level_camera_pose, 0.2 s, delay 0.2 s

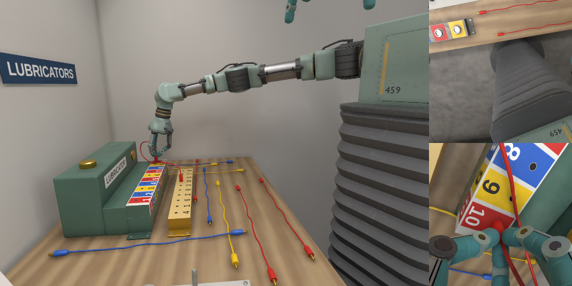R -242 264 954, -24 97 -1, -97 -24 -6, 4, tips 0 -10 145, 9 5 146, -8 5 146. L 195 -133 489, 0 100 0, -41 0 91, 142, tips 0 82 147, 71 -41 147, -71 -41 147. Base. Camera 384, -1 23 97, 100 3 0
R439566488476597499403476494004t500500500i500500500m500500500 L549467372500600500459500591142t500500500i500500500m500500500 B500500500

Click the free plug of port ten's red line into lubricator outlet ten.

R439565488476597499403476494000t500504498i494496497m507495496 L549466372
